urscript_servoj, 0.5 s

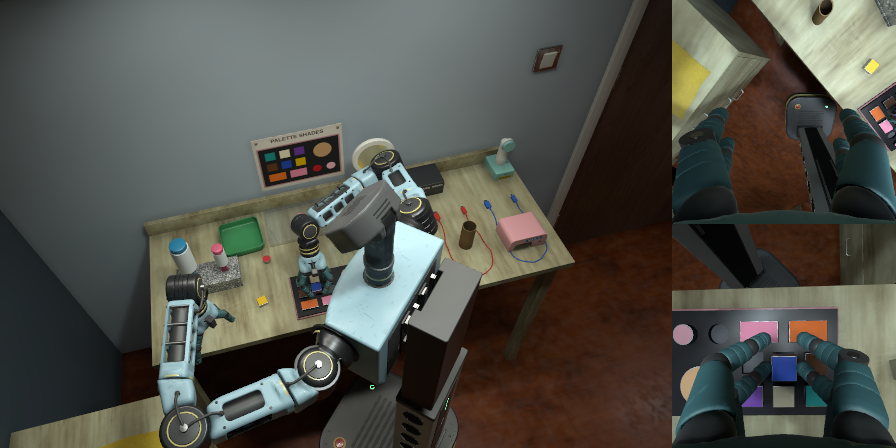R joints 67 51 -92 118 90 -72 19, 323 -105 52, -27 27 -92, 72 70 -1, 26, tips 19 -21 131, 19 21 131, -19 22 131, -19 -22 131. L joints 102 65 -90 119 -80 97 -35, 407 241 248, 0 0 -100, 0 -100 0, 112, tips 19 66 131, 19 -66 131, -19 -66 131, -19 66 131. Torso joints 688. Base. Camera -246 570 1440, 36 -52 -78, -85 -52 -5
servoj([1.1712, 0.8978, -1.5982, 2.0589, 1.5640, -1.2492, 0.3351]) # right
rq_move(196) # right
set_thumb([0.019, -0.021, 0.131]) # right
set_index([0.019, 0.021, 0.131]) # right
set_middle([-0.019, 0.022, 0.131]) # right
set_ring([-0.019, -0.022, 0.131]) # right
servoj([1.7811, 1.1303, -1.5646, 2.0820, -1.3950, 1.6968, -0.6072]) # left
rq_move(0) # left
set_thumb([0.019, 0.066, 0.131]) # left
set_index([0.019, -0.066, 0.131]) # left
set_middle([-0.019, -0.066, 0.131]) # left
set_ring([-0.019, 0.066, 0.131]) # left
set_torso([0.688])
set_base([0.000, 0.000, 0.0000])

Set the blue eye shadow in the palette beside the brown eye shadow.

servoj([1.1479, 0.8866, -1.6116, 2.0343, 1.5431, -1.2313, 0.3135]) # right
rq_move(195) # right
set_middle([-0.019, 0.018, 0.130]) # right
set_ring([-0.019, -0.018, 0.130]) # right
